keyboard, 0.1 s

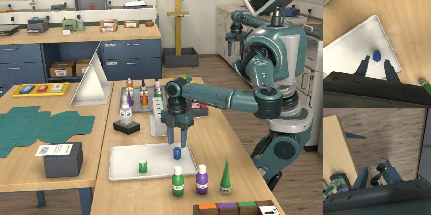R 409 459 2023, 0 100 0, 99 0 15, 52. L 41 583 1159, 0 100 1, 81 1 -59, 42. Base. Camera 650, -1 36 93, 100 2 0

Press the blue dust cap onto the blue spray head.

-
